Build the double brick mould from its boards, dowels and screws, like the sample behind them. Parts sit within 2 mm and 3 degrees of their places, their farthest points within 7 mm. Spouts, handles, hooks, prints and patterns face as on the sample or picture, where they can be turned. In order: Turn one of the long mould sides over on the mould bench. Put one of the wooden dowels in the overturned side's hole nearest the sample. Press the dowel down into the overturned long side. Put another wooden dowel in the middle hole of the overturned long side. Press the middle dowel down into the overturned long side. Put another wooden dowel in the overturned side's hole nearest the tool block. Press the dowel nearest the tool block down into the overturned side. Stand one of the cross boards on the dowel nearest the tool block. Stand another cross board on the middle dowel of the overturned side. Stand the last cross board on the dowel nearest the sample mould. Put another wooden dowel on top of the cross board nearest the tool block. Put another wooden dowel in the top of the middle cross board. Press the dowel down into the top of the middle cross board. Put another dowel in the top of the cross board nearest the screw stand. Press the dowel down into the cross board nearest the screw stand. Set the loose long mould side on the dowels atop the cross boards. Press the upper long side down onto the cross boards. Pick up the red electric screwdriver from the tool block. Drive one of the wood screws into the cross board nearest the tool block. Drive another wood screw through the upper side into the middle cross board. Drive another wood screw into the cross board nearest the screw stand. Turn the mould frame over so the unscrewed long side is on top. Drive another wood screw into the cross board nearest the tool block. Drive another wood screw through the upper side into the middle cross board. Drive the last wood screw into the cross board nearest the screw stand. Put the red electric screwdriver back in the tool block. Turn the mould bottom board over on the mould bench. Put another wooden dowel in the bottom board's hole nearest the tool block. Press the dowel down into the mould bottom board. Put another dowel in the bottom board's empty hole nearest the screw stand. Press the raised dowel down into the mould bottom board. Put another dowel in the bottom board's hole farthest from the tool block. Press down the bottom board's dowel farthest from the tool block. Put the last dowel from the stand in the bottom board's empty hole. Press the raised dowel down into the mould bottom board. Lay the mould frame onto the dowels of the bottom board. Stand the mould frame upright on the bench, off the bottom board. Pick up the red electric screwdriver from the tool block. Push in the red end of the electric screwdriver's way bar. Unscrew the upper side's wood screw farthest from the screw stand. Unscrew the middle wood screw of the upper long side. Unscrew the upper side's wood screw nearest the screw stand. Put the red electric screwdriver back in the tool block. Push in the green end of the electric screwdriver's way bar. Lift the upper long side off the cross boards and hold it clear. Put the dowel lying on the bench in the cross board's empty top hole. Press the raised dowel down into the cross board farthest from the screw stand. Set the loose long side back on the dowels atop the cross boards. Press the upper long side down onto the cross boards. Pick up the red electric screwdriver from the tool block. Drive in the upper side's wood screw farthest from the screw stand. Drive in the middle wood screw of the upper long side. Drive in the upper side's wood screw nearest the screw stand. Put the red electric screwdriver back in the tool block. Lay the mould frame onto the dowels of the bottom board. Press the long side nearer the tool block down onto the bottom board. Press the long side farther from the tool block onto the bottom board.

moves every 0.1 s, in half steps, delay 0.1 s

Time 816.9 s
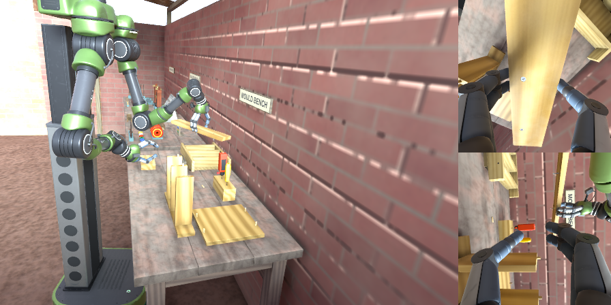C519 R413625604575505566502400505036t500473646i512525646m488526647e371582485 L467601646497600502565501576068t500542645i512457647m488457646e389596645

B500501500
hold
B500501501
B500501502
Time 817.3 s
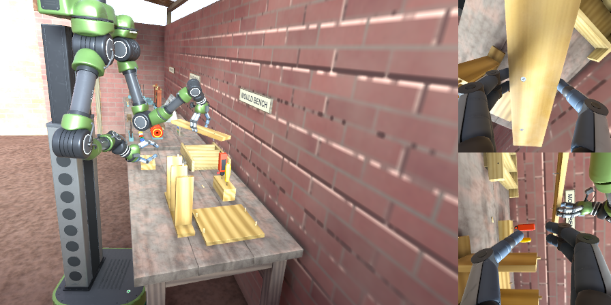C519 R412625605575505566502400505036t500473646i512525646m488526647e372582486 L467601646497600502565501576068t500542645i512457647m488457646e389596645

B500502502
B500502501
B501503501
B501503501
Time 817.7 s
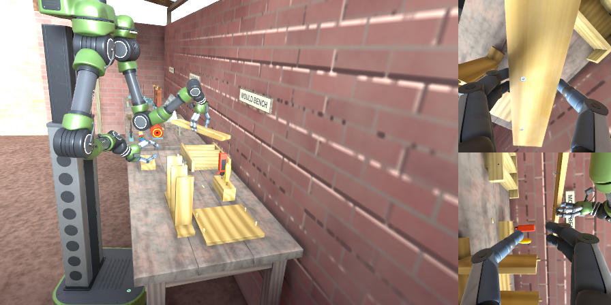C519 R412625606575505566502400505036t500473646i512525646m488526647e372582487 L466601648497600502564501577068t500542645i512457647m488457646e389596646

B501503502
B500503502
B501504503
B501505503
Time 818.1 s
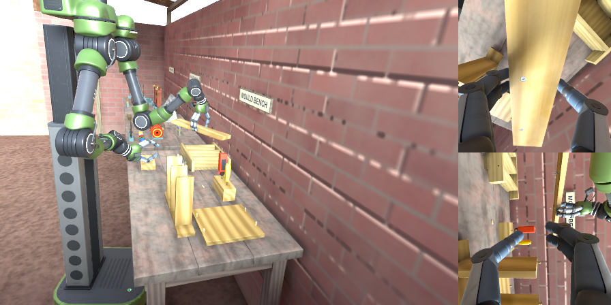C519 R413625608574505567502400505036t500473646i512525646m488526647e373582488 L466601650497600502564501577068t500542645i512457647m488457646e388596648

B501505503
B501504502
B501504502
B501505503
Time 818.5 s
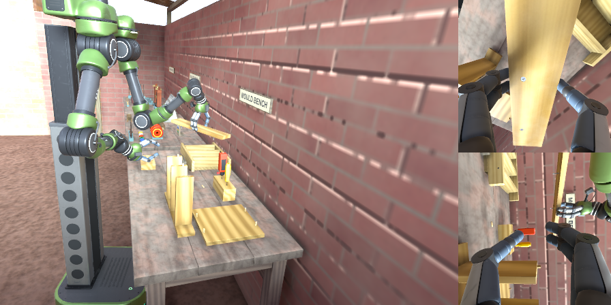C519 R413625610574505567502400505036t500473646i512525646m488526647e374582490 L466601653497600502563501577068t500542645i512457647m488457646e388596650

B501505503
B501505503
B501505503
B501506504
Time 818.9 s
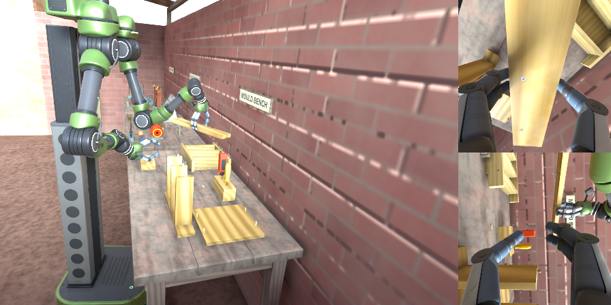C519 R413625613573505568502400505036t500473646i512525646m488526647e375582492 L466601656497600502563501578068t500542645i512457647m488457646e388596652

B501506504
B501506503
B501505503
B501505503
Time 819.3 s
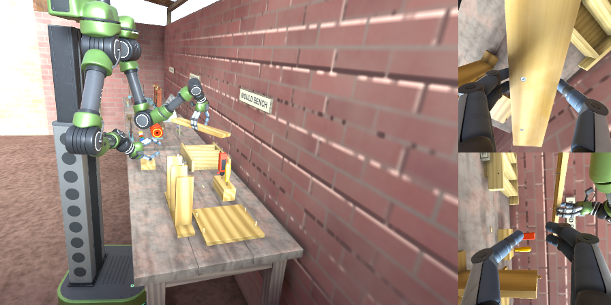C519 R413625616572505569502400505036t500473646i512525646m488526647e377582496 L466601660497600502562501579068t500542645i512457647m488457646e388596656

B501505503
B501505503
B501505503
B501505503
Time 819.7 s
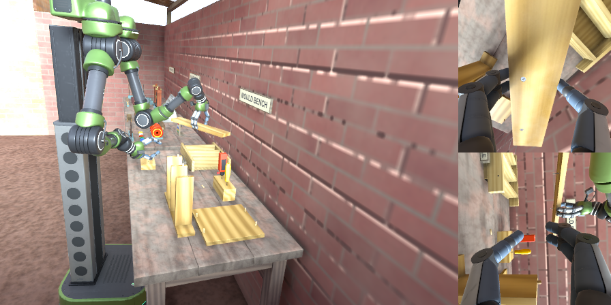C519 R413625619572505570502400505036t500473646i512525646m488526647e378582498 L465601663497600502561501579068t500542645i512457647m488457646e388596658

B501505503
B501504503
B500504502
B500504502
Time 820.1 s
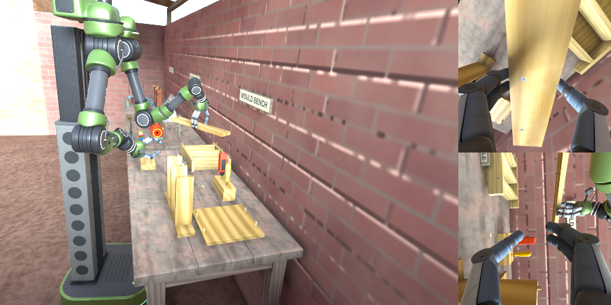C519 R413625621571505570502400505036t500473646i512525646m488526647e379582500 L465601666497600502560501580068t500542645i512457647m488457646e387596660

B501504502
B501503502
B501503502
B500503502
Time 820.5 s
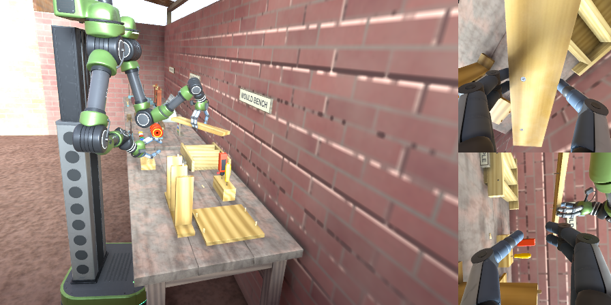C519 R413625623571505571502400505036t500473646i512525646m488526647e379582502 L465601668497600502560501580068t500542645i512457647m488457646e387596662

hold
B500502501
hold
hold
